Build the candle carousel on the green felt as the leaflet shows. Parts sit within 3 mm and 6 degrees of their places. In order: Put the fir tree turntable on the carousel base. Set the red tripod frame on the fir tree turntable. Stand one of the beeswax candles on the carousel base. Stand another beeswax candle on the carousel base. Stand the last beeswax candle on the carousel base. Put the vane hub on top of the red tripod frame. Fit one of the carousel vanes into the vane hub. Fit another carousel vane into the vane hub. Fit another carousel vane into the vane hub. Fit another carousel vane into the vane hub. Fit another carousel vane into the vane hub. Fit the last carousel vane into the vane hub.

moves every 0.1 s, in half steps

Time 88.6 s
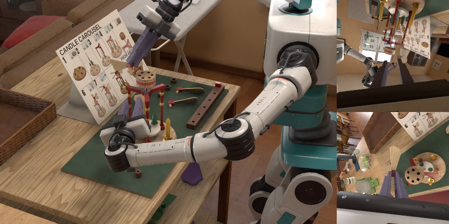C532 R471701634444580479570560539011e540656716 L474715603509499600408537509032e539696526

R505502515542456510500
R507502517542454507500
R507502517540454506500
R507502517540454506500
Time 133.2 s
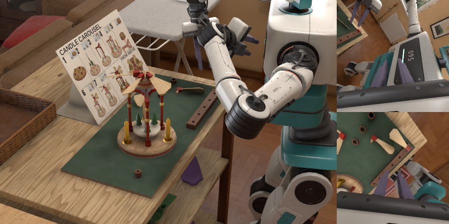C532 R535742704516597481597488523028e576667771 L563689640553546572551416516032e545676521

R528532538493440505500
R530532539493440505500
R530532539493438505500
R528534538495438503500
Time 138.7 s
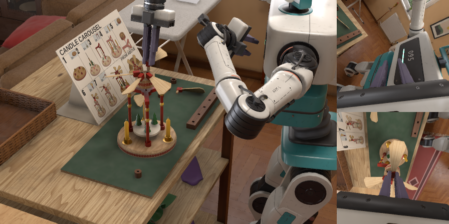C532 R483706643489597477590500457011e543647712 L563689640553546572551416516032e544676521

hold
hold
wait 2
R499502502
hold
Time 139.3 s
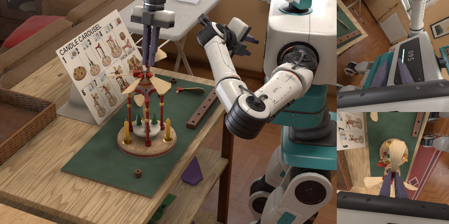C532 R483707643489597477590500457011e543647712 L564689640553546572551416516032e544676521

R499504502
R499506502
R500510500
R500510500
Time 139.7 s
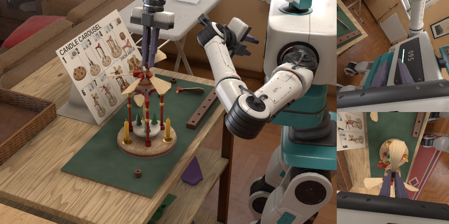C532 R483708643489597477590500457011e543648713 L564689640553546572551416516032e544676521

R500510500503500500500
R500510500
R502510501500500500500
R502508501
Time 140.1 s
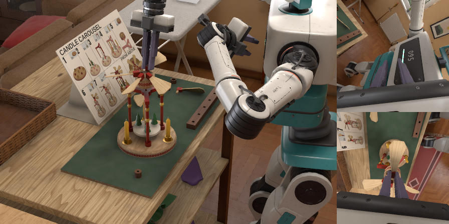C532 R483710643489597478590500457011e542649712 L563689640553546572551416516032e544676521

R500508503
R502510501
R502508501
hold
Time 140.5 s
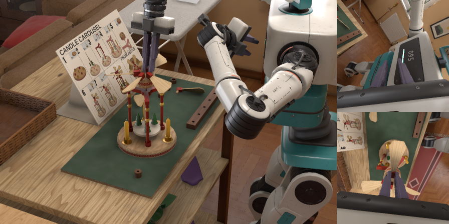C532 R483712644489597478590500457011e542649713 L563689640553546572551416516032e544676521

R500502500
hold
hold
R500502500500500500513
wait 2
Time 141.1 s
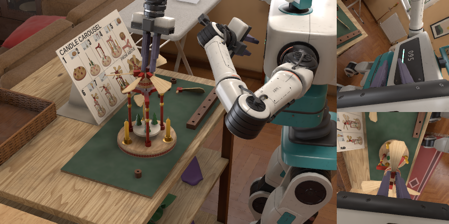C532 R483712644489597478590500457024e542649714 L564689640553546572551416516032e544676521

hold
hold
hold
hold
hold
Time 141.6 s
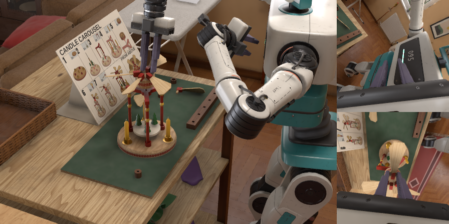C532 R483712644489597478590500457024e542649714 L563689640553546572551416516032e544676521

R500494500
R500488500
R500474503501502498500
R498462509502506494500
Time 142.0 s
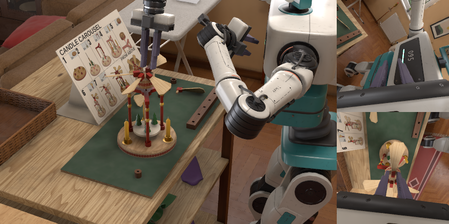C532 R483708644490597478590499456024e543648713 L563689640553546572551416516032e544676521

R489460528506516487500
R484468549510524482496
R481492571514534475500
R481518586518540470500
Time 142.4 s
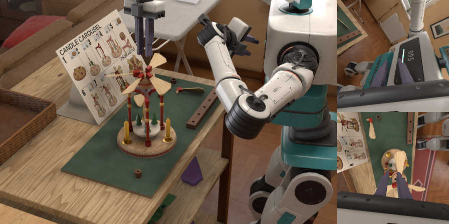C532 R480704657502599487577490438024e542649706 L564689640553546572551416516032e544676521

R488542593522542471500
R498558594525544474500
R508566592527544475500
R518572587528542477500
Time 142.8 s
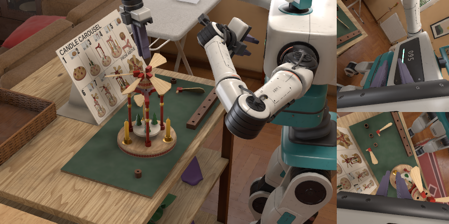C532 R480716677520598500551490414020e538659700 L564689640553546572551416516032e544676521

R527574582532540478500
R535576575534542479500
R543576569534542482500
R549576566536540483500
